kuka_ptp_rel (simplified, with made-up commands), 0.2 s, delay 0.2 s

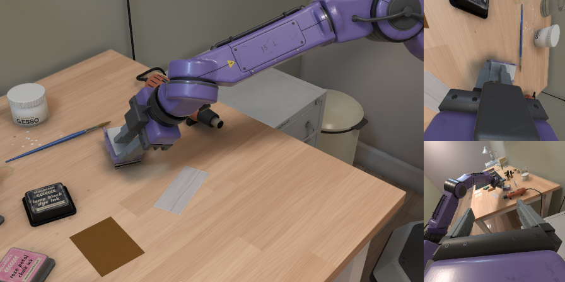R joints 129 55 84 125 125 22 -4, 409 31 287, 28 94 -18, 94 -31 -16, 94. L joints 127 20 -45 58 76 -55 5, 636 633 51, 62 11 -78, 70 -53 49, 23. Torso joints 487. Camera 96 1227 648, 42 -69 -59, -85 -53 1

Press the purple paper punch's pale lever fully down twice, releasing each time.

R: PTP_REL {A1 0.01, A2 0.38, A3 0.11, A4 0.30, A5 0.05, A6 0.04, A7 -0.08}
L: PTP_REL {A1 1.37, A2 -0.28, A3 -0.48, A4 0.54, A5 -0.56, A6 -0.65, A7 0.45}
L: GRIP(22.0)
